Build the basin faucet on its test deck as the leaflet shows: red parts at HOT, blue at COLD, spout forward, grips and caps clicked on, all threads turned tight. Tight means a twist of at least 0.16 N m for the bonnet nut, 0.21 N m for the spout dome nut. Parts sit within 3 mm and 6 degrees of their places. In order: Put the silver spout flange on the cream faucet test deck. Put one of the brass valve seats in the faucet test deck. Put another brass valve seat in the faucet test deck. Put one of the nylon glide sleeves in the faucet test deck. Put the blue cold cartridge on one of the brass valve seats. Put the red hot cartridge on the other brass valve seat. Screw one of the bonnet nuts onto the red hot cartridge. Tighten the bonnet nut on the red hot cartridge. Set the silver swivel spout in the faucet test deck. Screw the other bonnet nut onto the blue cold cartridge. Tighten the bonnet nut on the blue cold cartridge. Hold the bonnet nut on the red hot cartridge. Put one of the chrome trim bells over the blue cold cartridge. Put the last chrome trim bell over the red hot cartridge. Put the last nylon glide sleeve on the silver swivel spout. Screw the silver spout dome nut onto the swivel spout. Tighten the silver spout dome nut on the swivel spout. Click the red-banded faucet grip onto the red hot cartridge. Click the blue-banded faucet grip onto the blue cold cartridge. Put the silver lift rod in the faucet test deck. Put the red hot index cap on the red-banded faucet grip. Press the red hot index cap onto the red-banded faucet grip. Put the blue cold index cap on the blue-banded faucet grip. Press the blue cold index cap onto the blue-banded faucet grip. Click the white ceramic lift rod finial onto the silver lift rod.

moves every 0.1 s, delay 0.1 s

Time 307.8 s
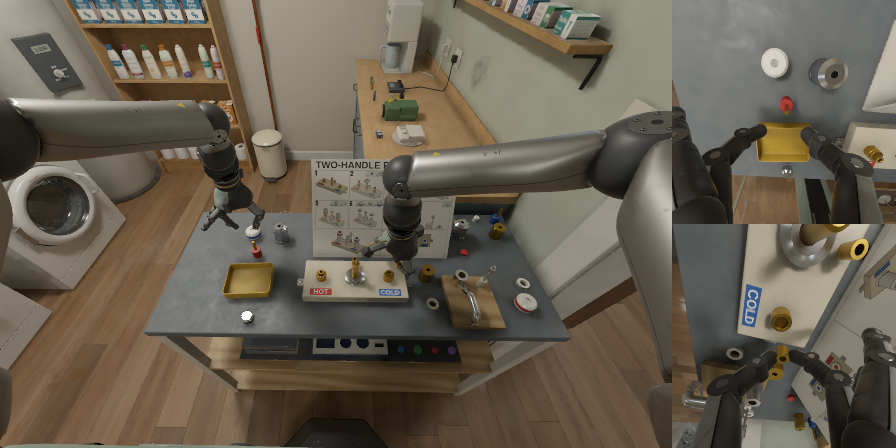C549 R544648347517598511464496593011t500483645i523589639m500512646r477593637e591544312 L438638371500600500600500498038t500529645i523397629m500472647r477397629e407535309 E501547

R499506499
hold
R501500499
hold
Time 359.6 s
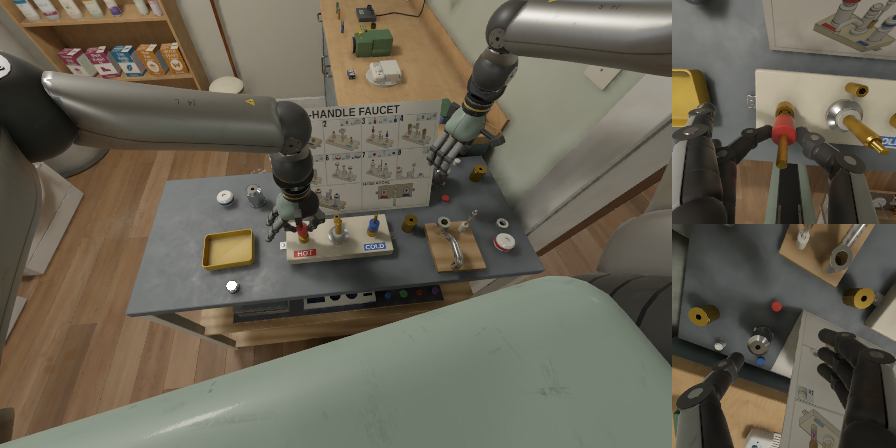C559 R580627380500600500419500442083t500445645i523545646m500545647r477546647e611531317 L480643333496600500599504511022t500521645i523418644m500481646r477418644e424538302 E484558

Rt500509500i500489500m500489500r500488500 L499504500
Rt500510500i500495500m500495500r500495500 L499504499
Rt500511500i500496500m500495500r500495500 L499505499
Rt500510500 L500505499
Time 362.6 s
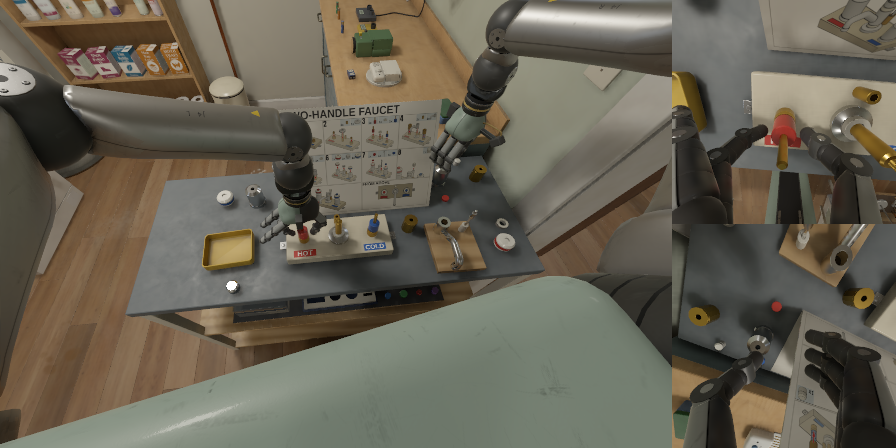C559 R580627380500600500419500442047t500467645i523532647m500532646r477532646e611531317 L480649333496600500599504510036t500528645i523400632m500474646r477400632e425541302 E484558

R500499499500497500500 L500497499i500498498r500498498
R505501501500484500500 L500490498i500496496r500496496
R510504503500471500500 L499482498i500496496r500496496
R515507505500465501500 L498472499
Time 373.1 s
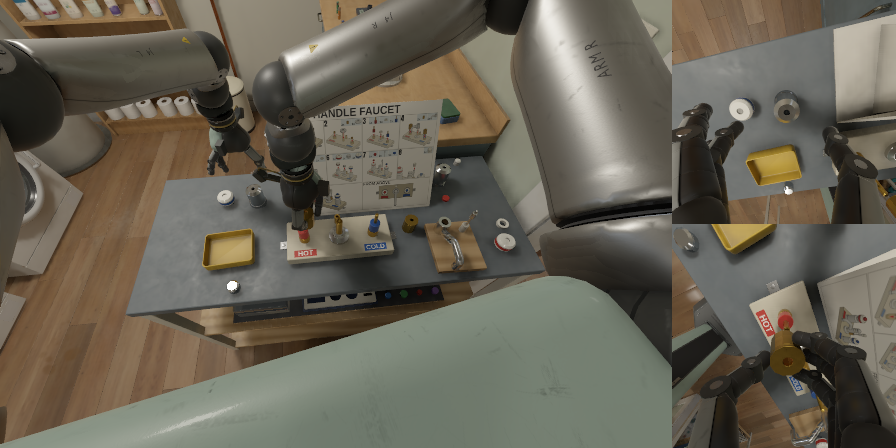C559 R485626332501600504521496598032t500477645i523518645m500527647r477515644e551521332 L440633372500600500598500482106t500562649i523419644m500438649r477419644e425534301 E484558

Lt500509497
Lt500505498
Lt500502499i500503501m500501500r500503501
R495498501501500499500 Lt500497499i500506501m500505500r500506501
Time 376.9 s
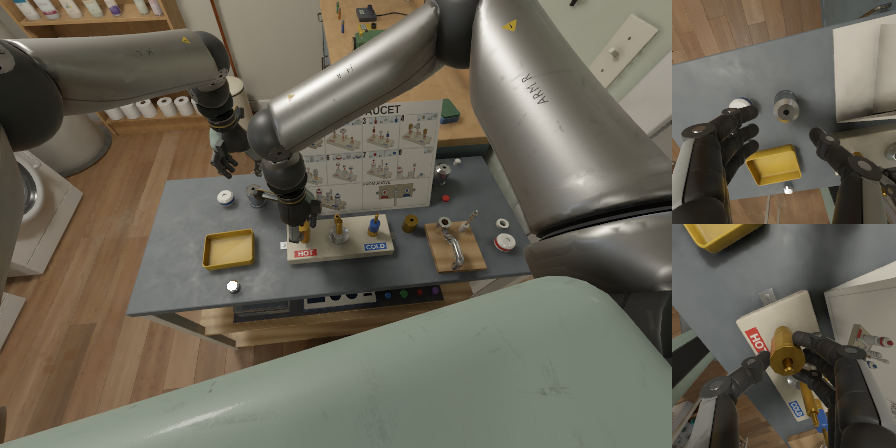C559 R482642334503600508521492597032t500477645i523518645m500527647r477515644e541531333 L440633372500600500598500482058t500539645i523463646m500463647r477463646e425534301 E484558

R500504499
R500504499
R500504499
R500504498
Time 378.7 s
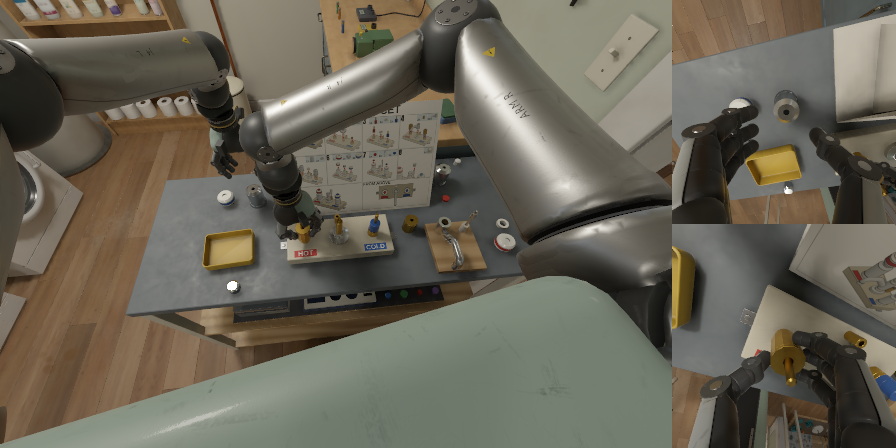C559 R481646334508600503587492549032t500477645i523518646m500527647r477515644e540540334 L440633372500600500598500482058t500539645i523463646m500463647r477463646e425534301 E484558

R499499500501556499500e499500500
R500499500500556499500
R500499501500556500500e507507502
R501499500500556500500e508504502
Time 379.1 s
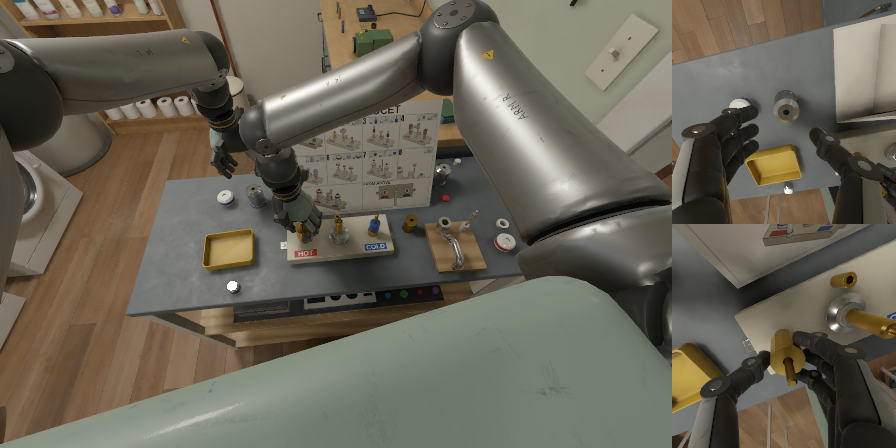C559 R480646335508600496594492468032t500477645i523518646m500527647r477515644e540541335 L440633372500600500598500482058t500539645i523463646m500463647r477463646e425534301 E484558

R501499500500555500500
R501500500500556499500e512508503
R502500499500557499500e511504502
R502499499500556500500
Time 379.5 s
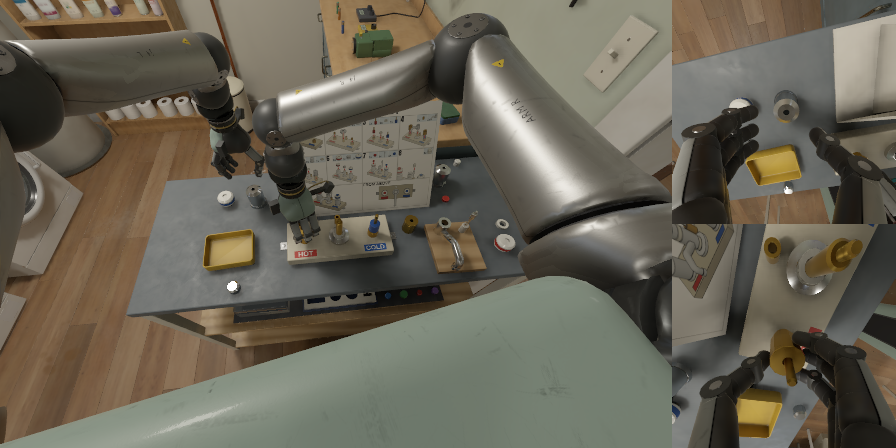C559 R480646335502600492539492408032t500477645i523518645m500527647r477515644e545544336 L440633372500600500598500482058t500539645i523463646m500463647r477463646e425534301 E484558

R502500499500556500500
R502499498500556500500
R502499498500556500500e511507501 Le504504501
R502500498500557500500e509502501
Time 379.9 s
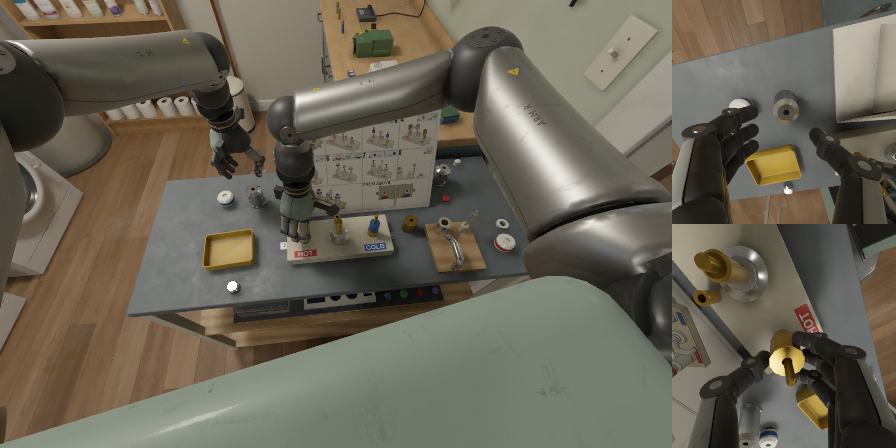C559 R481646336495600494459492409032t500477645i523518645m500526647r477515644e553549337 L440633372500600500598500482058t500539645i523463646m500463647r477463646e425534301 E484558

R502499497500556500500
R501499497499556500500e507512500
R501500497499556500500e501504500
R501499496500556500500e498499500
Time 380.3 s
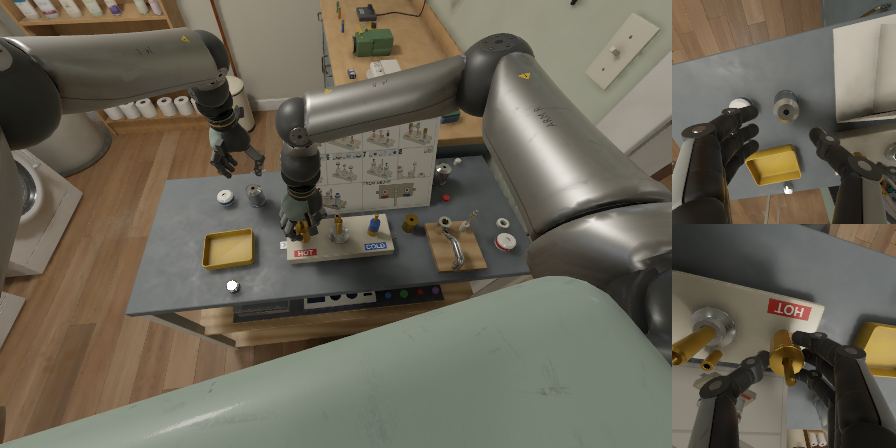C559 R482645336492600499405492471032t500477645i523518645m500526647r477515644e557550337 L440632372500600500598500482058t500539645i523463646m500463647r477463646e425533301 E484558

R500499496500555500500e494495500
R500499496500556500500e492497500
R500500496500554500500t500509498i500499500m500487496e490500500
R499500496500546500500t500503499m500495499e489494500
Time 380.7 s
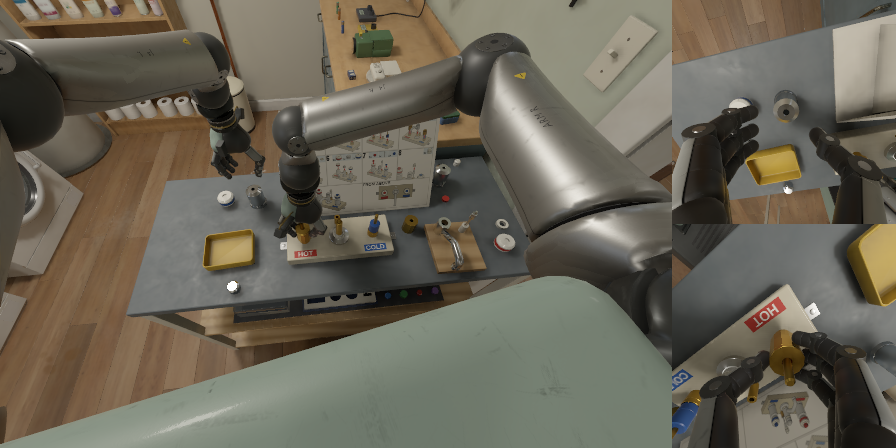C559 R482646335494600505414492551032t500477645i523518645m500526647r477515644e555550337 L440633372500600500598500482058t500539645i523463646m500463647r477463646e425534301 E484558

R499499497500534500500t500499500i500501500m500499500e490493500
R500499498500519500500m500501500r500501500
Rt500498500i500502500r500502500
Ri500502500
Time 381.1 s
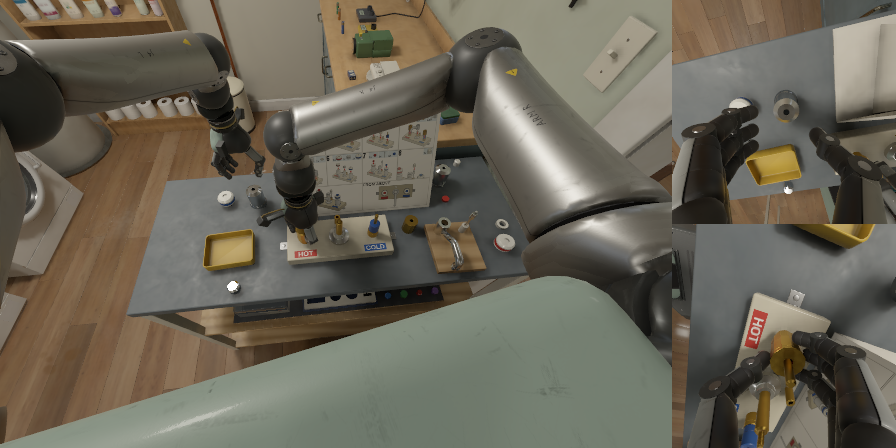C559 R482647334497600507451492587035t500476645i523518645m500529647r477515644e552548337 L440634372500600500598500482058t500539645i523463646m500463647r477463646e425534301 E484558

Rt500496500i500504500m500502500r500504500
R500499499501498500500t500494500i500508500m500505499r500510501
R500499499500484500500i500508501m500505500r500511502
R500499499500467499500t500496500i500507501m500503500r500509502
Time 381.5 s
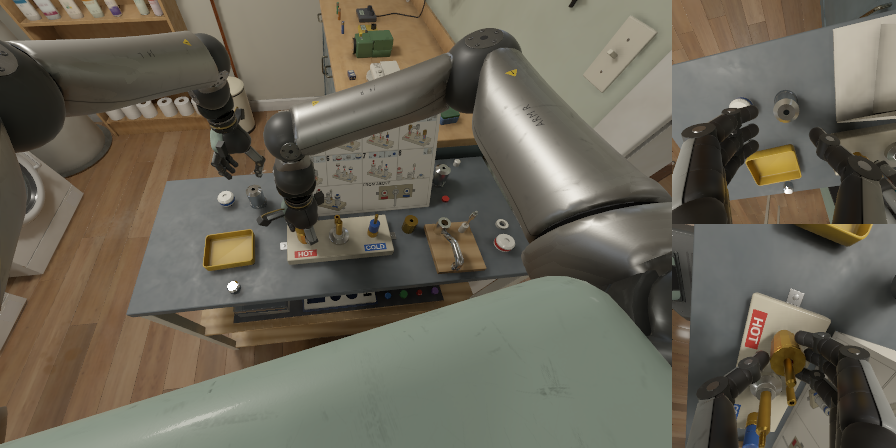C559 R482647334497600508450492586040t500473645i523522646m500531647r477519645e551548337 L440634372500600500598500482058t500539645i523463646m500463647r477463646e425534301 E484558

R501499500500453499500m500499500r500506501
R501499501499445499500e503488500
R501499502499441499500m500497500
R500499501499441500500i500501500m500497500e498487499
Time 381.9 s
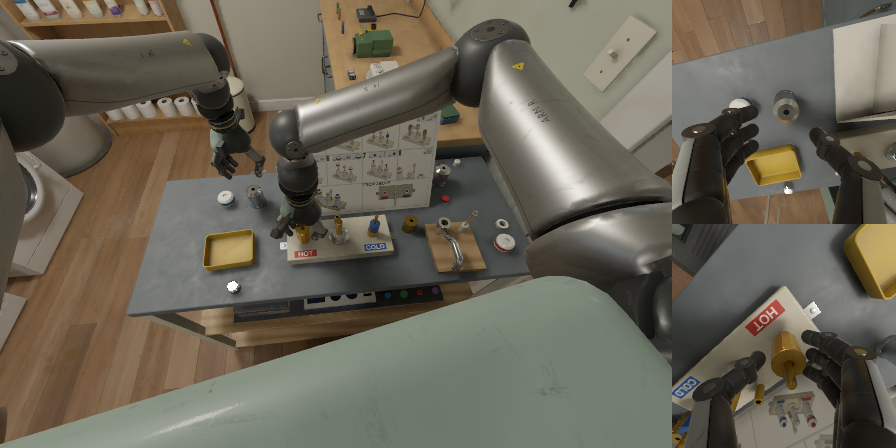C559 R482646335494600504408493539046t500469645i523529646m500533647r477529646e553545337 L440633372500600500598500482058t500539645i523463646m500463647r477463646e425534301 E484558

R500499500499441500500
R499499501500441500500e491487498
R498500500500440500500
R498499501500440500500e484485496
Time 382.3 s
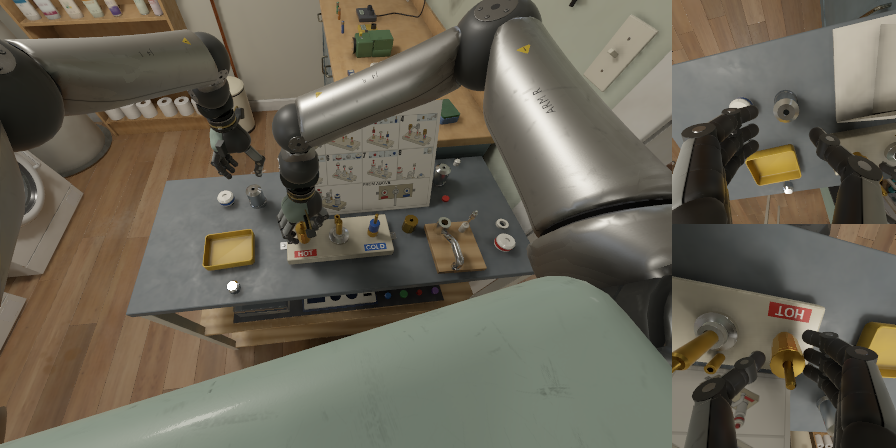C559 R482646335494600498411494454043t500469645i523529646m500530647r477529646e551539336 L440633372500600500598500482058t500539645i523463646m500463647r477463646e425534301 E484558

R499499500499441500500
R499499500500441500500e480484494
R498499499500440500500
R498499499500440500500
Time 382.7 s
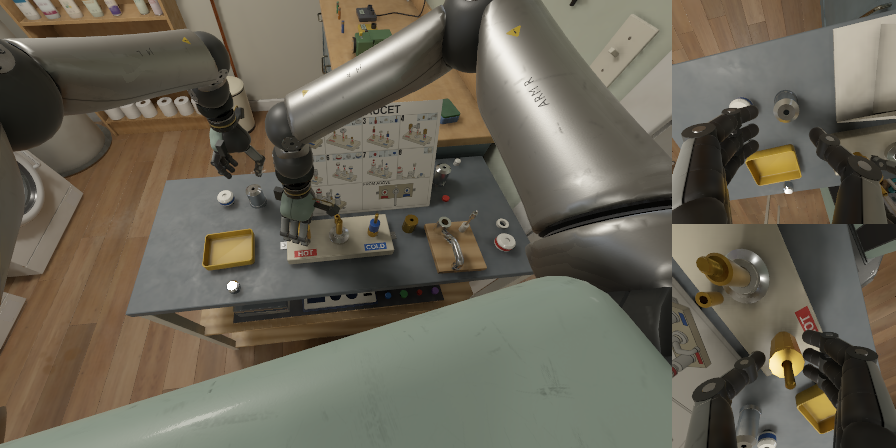C559 R481646336499600494480494402043t500469645i523529646m500530647r477529646e544532334 L440633372500600500598500482058t500539645i523463646m500463647r477463646e425533301 E484558

R498499498500441501500
R499499498500442501500e488498496
R500499498500441500500e492505499
R500500497500441500500e492505499
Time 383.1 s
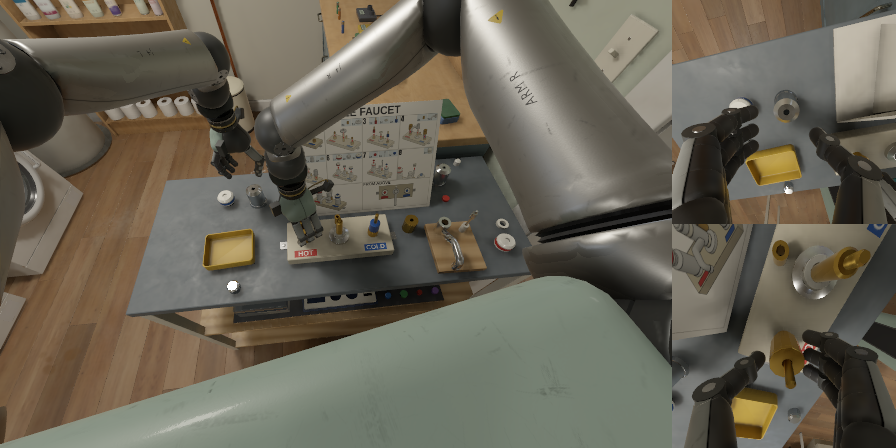C559 R481646336503600495564494423043t500469645i523529646m500530647r477529646e537527331 L440633372500600500598500482058t500539645i523463646m500463647r477463646e425534301 E484558

R499499497500440501500e495501499
R500499497500440500500e494498498
R500499497500441500500e497499499
R501499497500440500500e498498499
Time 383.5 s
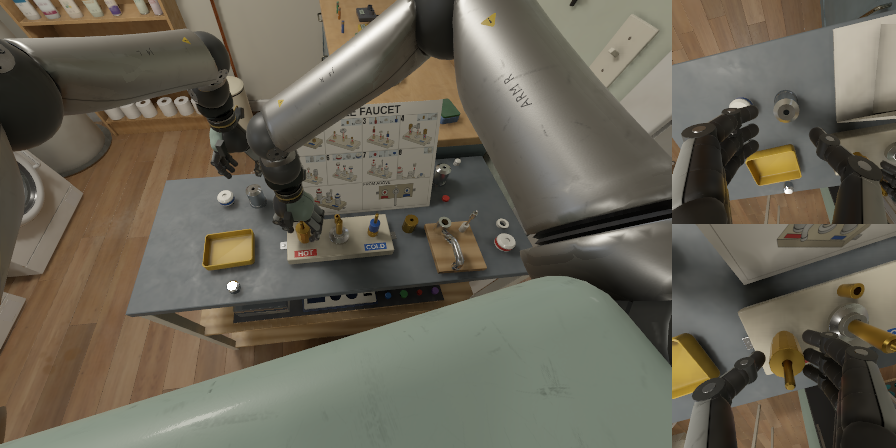C559 R480646335506600500600494501043t500469645i523529646m500530647r477529646e534527331 L440633372500600500598500482058t500539645i523463646m500463647r477463646e425533301 E484558

R502499497500440501500e502499500
R501499498500441501500
R502499498500441500500
R502499498500442500500t500501500i500499500m500499500r500499500
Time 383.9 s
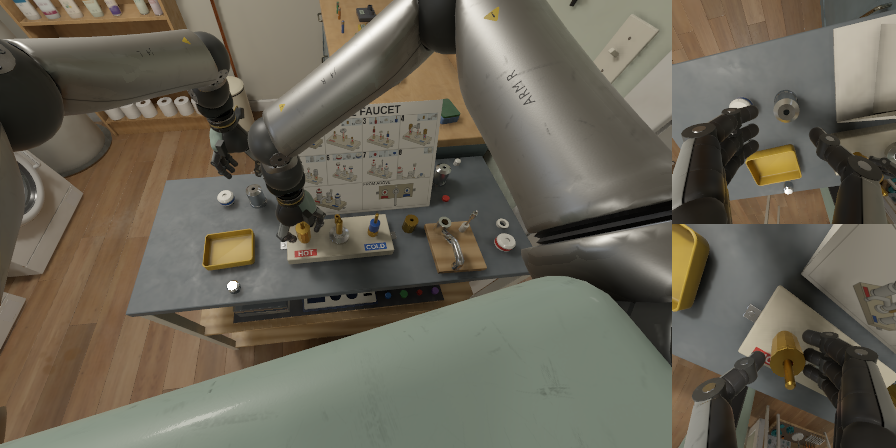C559 R481646334504600504562494578043t500469645i523529646m500530647r477529646e535525330 L440633372500600500598500482058t500539645i523463646m500463647r477463646e425533301 E484558

R502499498500451500500t500505500i500495500m500495500r500496500
R501499499500463500500m500499500r500495500
R501499499500479500500t500505500i500495500
Rt500505500i500495500m500501500r500496500
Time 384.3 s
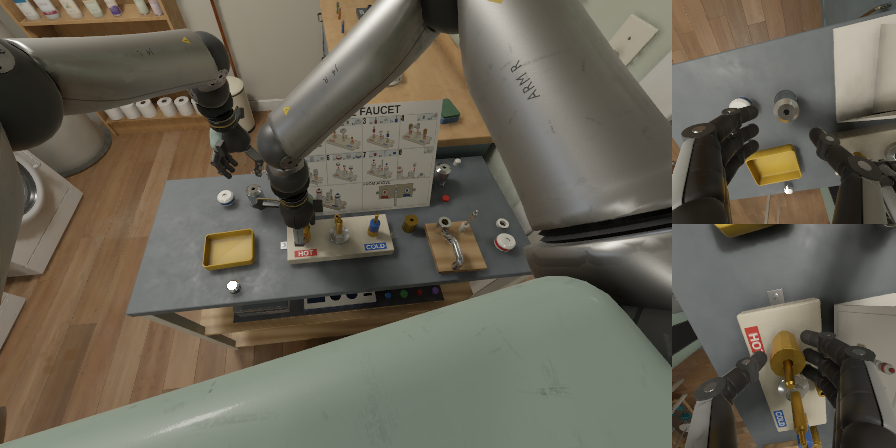C559 R481646334500600506494494600039t500472645i523526646m500529647r477527646e533519328 L440633372500600500598500482058t500539645i523463646m500463647r477463646e425533301 E484558

R500499499500499501500t500505500i500496500r500496500
Rt500503499i500499500m500497499r500499500
R501499499500500500500t500511497i500495499m500491499r500495499
R501500499500502500500t500519492i500491497m500487497r500491497
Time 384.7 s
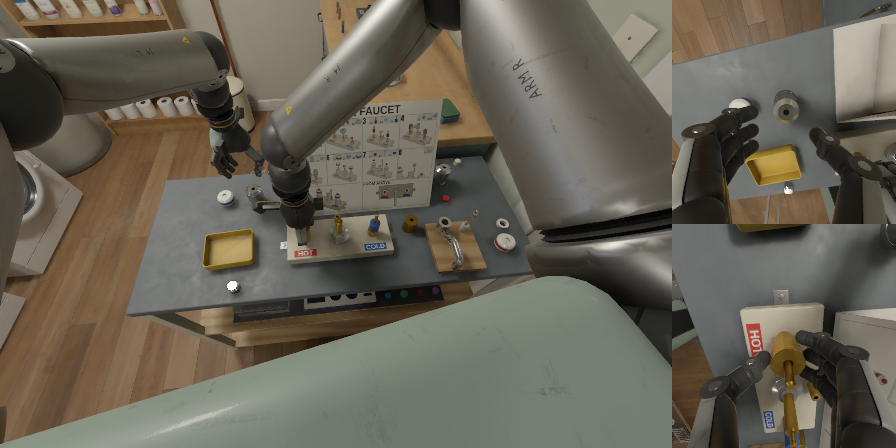C559 R481646334499600506488494599036t500476645i523522646m500530647r477522646e533519328 L440633372500600500598500482058t500539645i523463646m500463647r477463646e425533301 E484558

R500500499500516500500t500521492i500490497m500486497r500490497
R499499500500534500500t500519493m500485497r500492498
R499499501499548500500t500516494i500496499r500497499
R499499501500555500500t500514495i500497499r500499500
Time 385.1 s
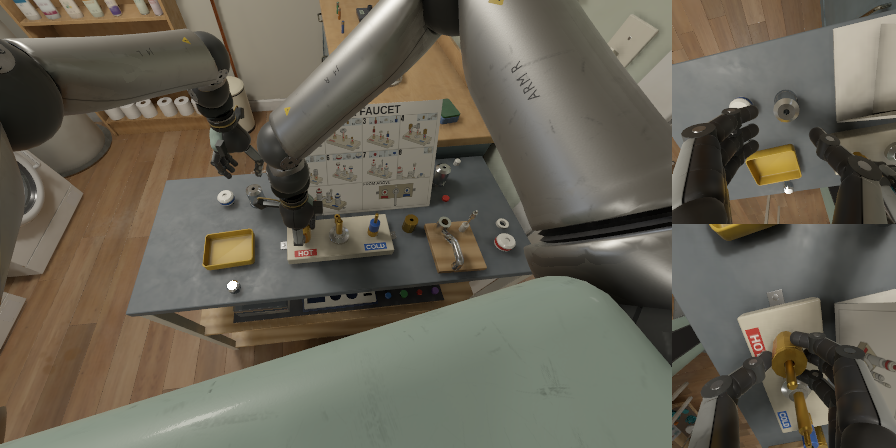C559 R481646334501600506512494599032t500480644i523516645m500529647r477515644e534521329 L440633372500600500598500482058t500539645i523463646m500463647r477463646e425533301 E484558

R500499501500559500500t500512496i500499500m500487497r500500501
R500499501500560500500t500511497m500489498r500501501
R501500501500559500500t500509497i500500501e506517506
R501500501500560500500t500508497i500501500m500490498r500502500
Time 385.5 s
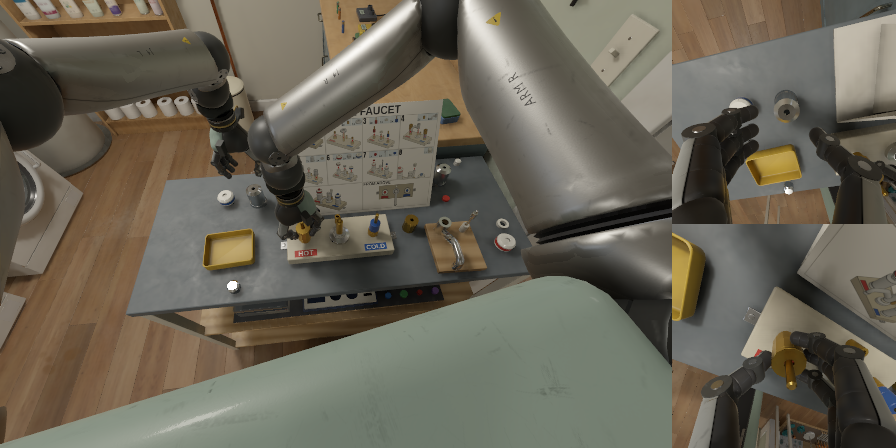C559 R480646334504600503583495556032t500479644i523516645m500529647r477516645e537528332 L440633372500600500598500482058t500539645i523463646m500463647r477463646e426533301 E484558

R502500501500559500500t500507497m500491498
R502500500500560500500t500506498i500502500m500492498r500502500
R502500500500559499500m500492498
R502500500499560500500t500509497i500499500m500491498r500499500
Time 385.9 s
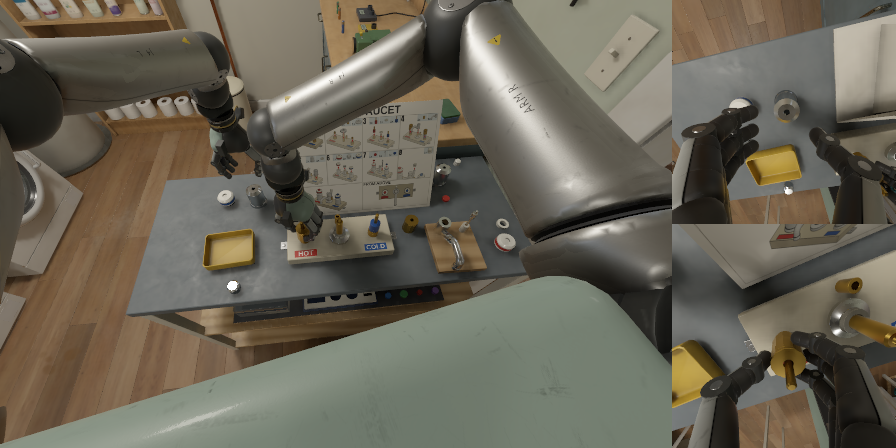C559 R480646335505600499596495471033t500478644i523517645m500528647r477517645e541536334 L440633372500600500598500482058t500539645i523463646m500463647r477463646e425533301 E484558

R503500499500560500500t500511497e513516504
R503500499500559500500i500498500m500490498r500498500
R503500498500559499500
R502500497500559499500t500510497
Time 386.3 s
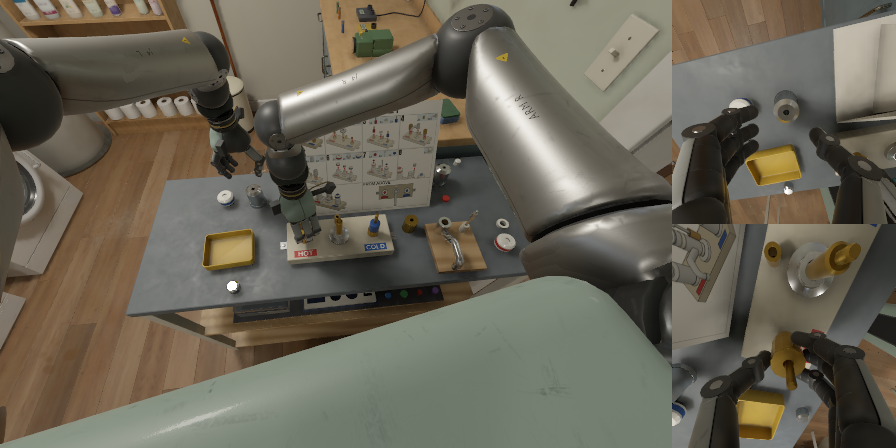C559 R481646336501600495538495408032t500478645i523516645m500528647r477517645e546543336 L440633372500600500598500482058t500539645i523463646m500463647r477463646e425533301 E484558

R502500497500559500500t500509497m500491498r500501500e512515502
R502500497500557500500t500508497i500501500m500492498e509505501
R501500496500558500500t500507498e507503500
R501499496500559500500e507508501
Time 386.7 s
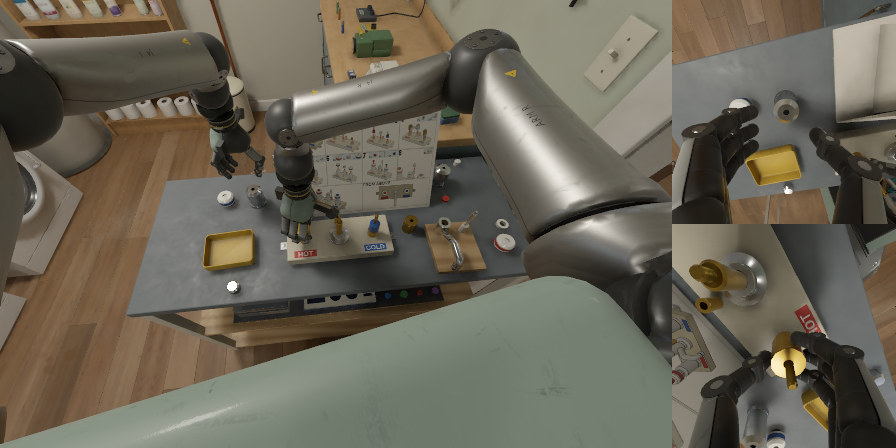C559 R482646336497600496453495412032t500478644i523516645m500529647r477517645e551548337 L440633372500600500598500482058t500539645i523463646m500463647r477463646e425533301 E484558

R500500496500559500500e506511500
R500500496500560500500
R499500496500559500500t500509498i500499500m500490499r500499500e501510500
R499500496500557500500e497501500
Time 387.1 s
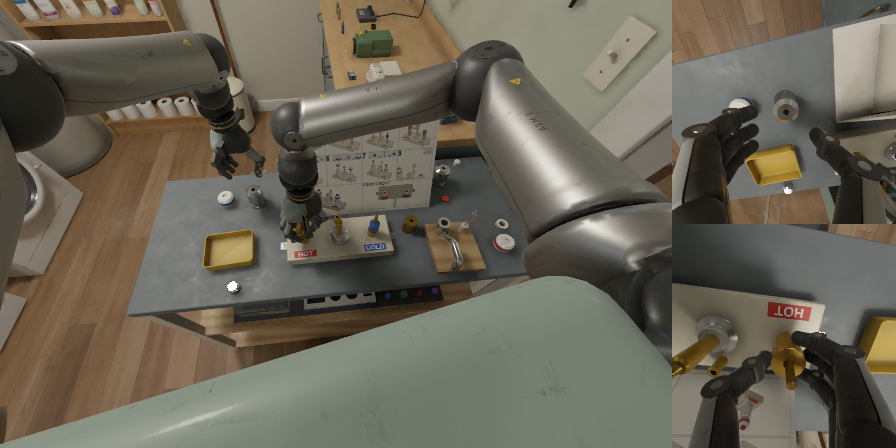C559 R482647335495600499402495480033t500478645i523517645m500529647r477517645e555553337 L440634372500600500598500482058t500539645i523463646m500463647r477463646e425534301 E484558

R498499496500557500500e494499500
R498500497500556500500t500507498m500491498e492496500
R498500497500550500500t500504499m500496499e490490500
R498500498500540500500t500500499i500501500m500501500r500501500e490490500
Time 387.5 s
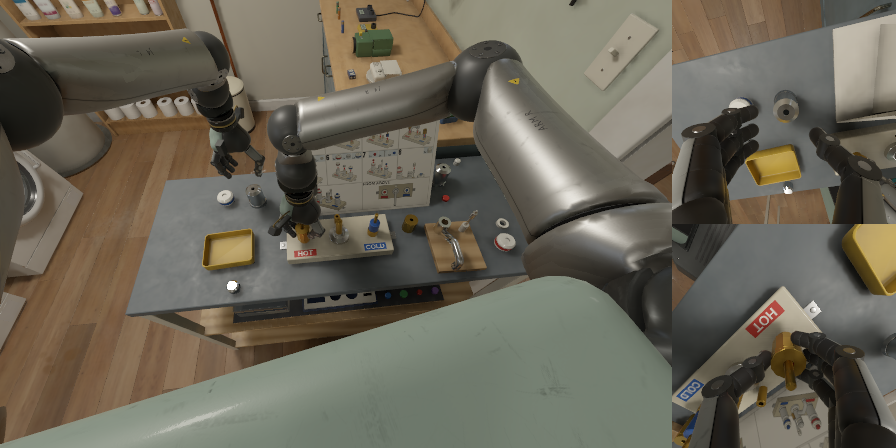C559 R482646334496600503421495561032t500478645i523517645m500529647r477517645e553551337 L440633372500600500598500482058t500539645i523463646m500463647r477463646e425533301 E484558

R499500499500526500500t500499500
Ri500502500m500501500r500502500
Rt500499500i500502500m500501500
Rt500499500i500503500m500502500r500502500
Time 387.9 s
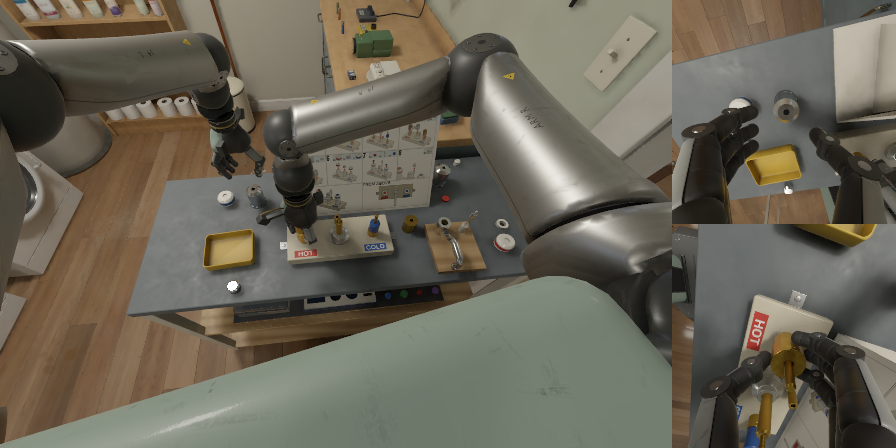C559 R482647334497600504451495587035t500477645i523517645m500530647r477518645e551550337 L440633372500600500598500482058t500539645i523463646m500463647r477463646e425534301 E484558

Rt500494499i500506500m500505499r500506500
R500499499501489500500t500491500i500509501r500509501
R500499499501472500500t500492500i500509501m500503500r500509501
R501499500500457500500t500496500m500499500
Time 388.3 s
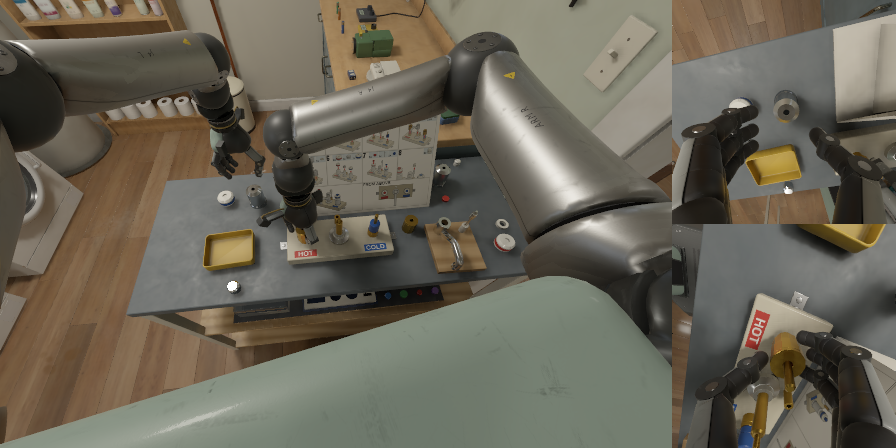C559 R481647334497600505441494580045t500471645i523524646m500534647r477525646e551549337 L440633372500600500598500482058t500539645i523463646m500463647r477463646e425534301 E484558

R501499501500447500500e502489500
R501499501500442501500m500497500
R501498501500441501500m500497500r500501500e499485499
R501498501500440500500i500501500m500497500
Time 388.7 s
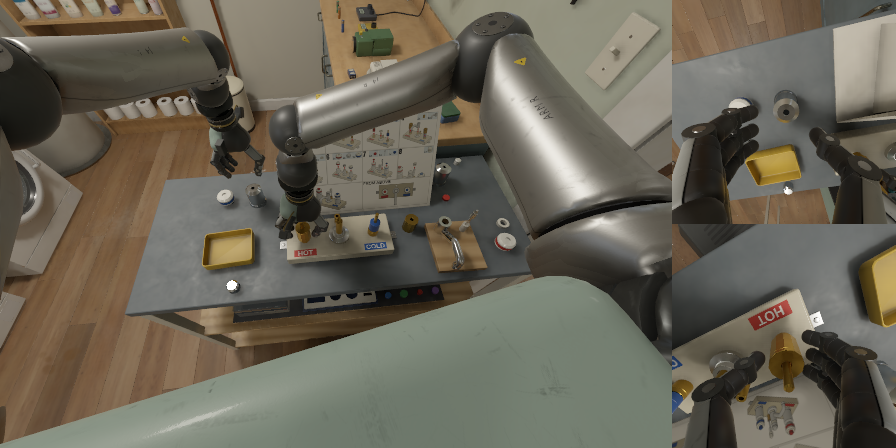C559 R482646335494600501401494515046t500469645i523529646m500533647r477529646e552544337 L440632372500600500598500482058t500539645i523463646m500463647r477463646e425533301 E484558

R500499501500440500500m500497500
R499500500500440500500e490487498
R498499500500441501500
R498499500500440501500e483483495
